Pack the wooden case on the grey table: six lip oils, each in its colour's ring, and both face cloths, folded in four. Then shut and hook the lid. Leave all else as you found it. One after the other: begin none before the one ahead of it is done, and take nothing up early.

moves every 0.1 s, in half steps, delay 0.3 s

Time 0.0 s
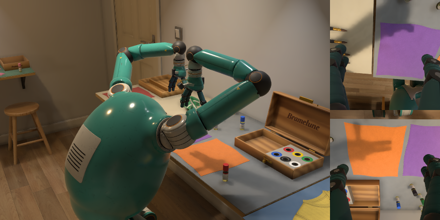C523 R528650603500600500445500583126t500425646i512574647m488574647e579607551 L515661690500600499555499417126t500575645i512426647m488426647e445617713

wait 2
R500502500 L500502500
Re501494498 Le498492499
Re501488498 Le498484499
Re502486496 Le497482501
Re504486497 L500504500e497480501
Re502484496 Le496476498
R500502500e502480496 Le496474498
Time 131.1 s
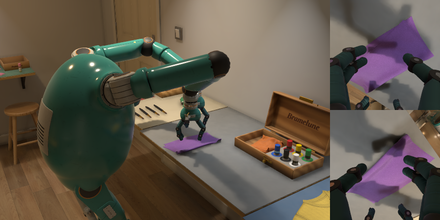C523 R525687611500600503401499515064t500459646i512540647m488539647e542588550 L531687645500600497599499486064t500541646i512460647m488460647e476600687

R513504528503440499500 L464504487496440500500
R509504522501456498500 L474504490497456501500
R505502513500472500500 L486502493500472500500
R501502507 L495500497
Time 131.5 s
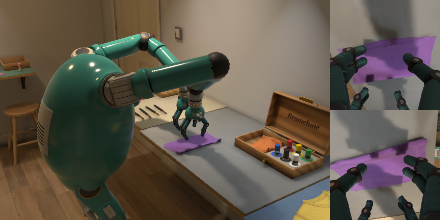C523 R529688618498600504406499465064t500459646i512540647m488539647e542590553 L521688643502600495594499535064t500541646i512460647m488460647e473594692

L498500499
hold
hold
hold
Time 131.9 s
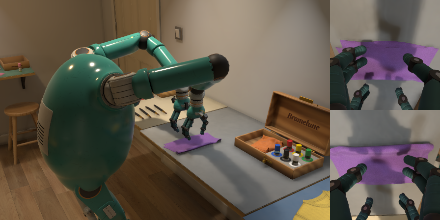C523 R530689621497600504414499449064t500459646i512540647m488539647e543592555 L518688642503600496586500551064t500541646i512460647m488460647e472593692

hold
R503498499
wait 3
R502522501498500499500 L505522498492492498500
R505544503496500498500e500520524 L509544495484486497500
R506552501494500499500 L508550497483486494500
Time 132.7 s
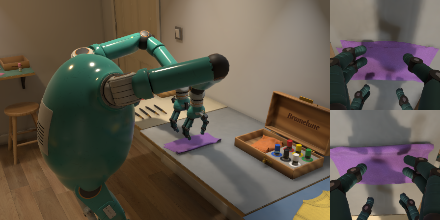C523 R531688620497600504414500449064t500459646i512540647m488539647e543592555 L518688642503600496586500551064t500541646i512460647m488460647e472593692

R505544503 L508544497487488494500
R502538501 L504538497492492498500
R501528498 L501528498496498498500
R501516498 L502514501
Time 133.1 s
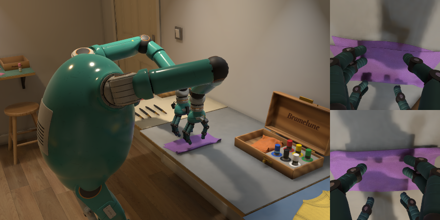C523 R532696621498600502414499449064t500459646i512540647m488539647e543596559 L519695641506599487582502557064t500541646i512460647m488460647e471599695

L500506500
hold
R500504500 Lt500501500
hold
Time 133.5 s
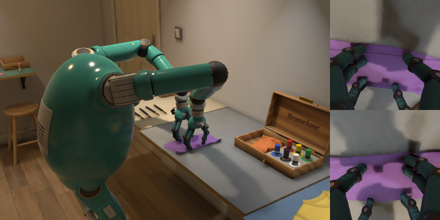C523 R532702621498600501414498449064t500459646i512540647m488539647e543600561 L520701641508598484580503560064t500541645i512460646m488460647e471604695

L500504500
R500502500t500504500i500496500m500496500 L500502500t500496500i500504500m500504500
R502502501t500505500i500495500m500495500 L504502502t500495500i500505500m500505500
R505502503 L505502503
R505502503t500505500i500495500m500495500 L505502504t500495500m500505500
R505502503t500505500i500495500m500495500 L505502504499500502500t500495500i500505500m500505500
R505502503t500505500i500495500m500495500 L506502505t500495500m500505500
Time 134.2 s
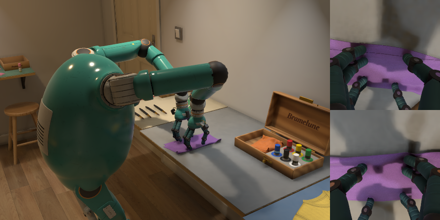C523 R532702621498600501414498449061t500460646i512539647m488537647e543600561 L520701641508598484580504560061t500539645i512460646m488463647e471604695

R507502503t500505500i500495500m500495500 L505502504t500495500i500505500m500505500
R507502503t500505500i500495500m500494500 L505502504t500495500i500505500m500505500
R505502503t500505500i500495500m500494500 L505502504499500502500t500495500i500505500m500505500
R505502503t500505500i500495500m500494500 L505502504t500495500i500505500m500505500
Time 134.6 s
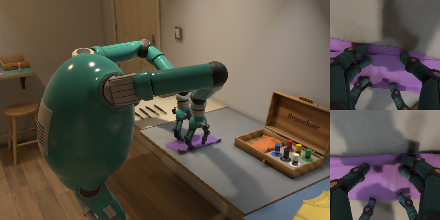C523 R533702622498600501414499449052t500465646i512535647m488533647e543600561 L521701642507598483580504560051t500534645i512464646m488468647e471604696

R507502503t500505500i500495500m500494500 L505502504t500495500i500505500m500505500
R507502503t500505500i500495500m500494500 L505502504499500502500t500495500i500505500m500505500
R505502503497500501500t500505500i500495500m500494500 L505502504498500504500t500496500i500505500m500505500
R505502503t500505500i500495500m500494500 L505502504t500496500i500505500m500505500
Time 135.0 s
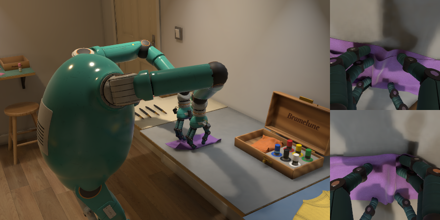C523 R534702622498600501414499449042t500470646i512531647m488527647e543601561 L522701643507598483580505560041t500529645i512468647m488474647e471605696

R505502503t500505500i500494500m500494500 L505504504t500496500i500505500m500505500
R505502503t500505500i500494500m500494500 L505502504498500504500t500496500i500505500m500505500
R505502503t500505500i500494500m500494500 L503502504t500496501i500505500m500505500
R505502503499500502500t500505500i500494500m500493500 L505504504498500504500t500496501i500505500m500505500
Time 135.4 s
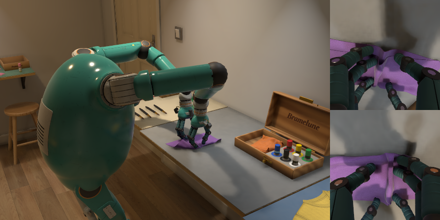C523 R536702623497600500414498449031t500476645i512527647m488521647e543601562 L524701644506598482580506560031t500524645i512473647m488479647e471606696

R505502503t500505500i500494499m500493499 L505504504498500504500t500496500i500505500m500505500
R505504503499500502500t500505500i500494499m500493499 L503504504498500504500t500495500i500505500m500505500
R505504503498500504500t500505500i500494499m500493499 L503504504498500504500t500495500i500505500m500506500
R505502503t500505500i500495500 L505502504i500505500m500506500
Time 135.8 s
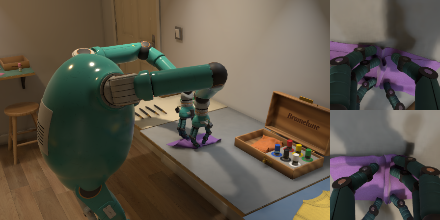C523 R537702624497600500414497449020t500481646i512522647m488515647e543602562 L525701645504598481580508560020t500519645i512479647m488485647e471607696

R505504503498498504500t500505500i500495500m500494500 L503502504t500496500i500505500m500506500
R504504502t500505500i500495500m500494500 L503502504t500495500i500505500m500506499
R502504501499500502500t500505500i500495500m500494500 Li500505500m500507499
Rt500505500i500494500m500494499 Lt500495500i500505500m500506500
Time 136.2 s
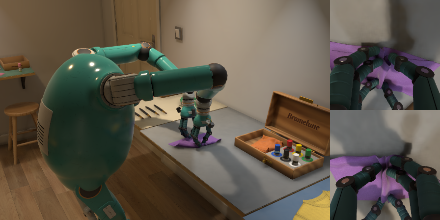C523 R538701625495600499414496450009t500486645i512516646m488508647e543602563 L526701645503598480580510560010t500514645i512484647m488490647e471608696

Rt500500499i500494500m500497499 Lt500495500i500505500m500505500
R501504498499500502500t500500499i500493499 L500502500t500495500i500506500
Ri500493499 Lt500494500i500506500
R500500500i500492499 L500498500t500494499i500507499
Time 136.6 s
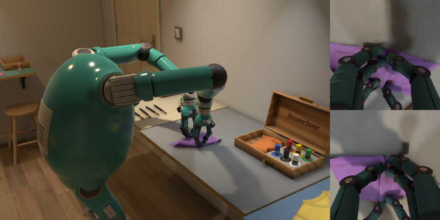C523 R539701625494600499414495449002t500490646i512512647m488506648e543603563 L526701646502598480580510560000t500510646i512489647m488497647e471608695

R501492503t500501500i500495499 L503492499t500494499i500508499
R501482503t500510496i500491496m500490496e499482502 L504482500t500494497i500505497m500505497
R499472502t500519491i500486492m500483492 L503472499t500485492i500511495m500513494
R497470501t500525486i500481489m500478488 L501470498t500476485i500518490m500520489e500476500
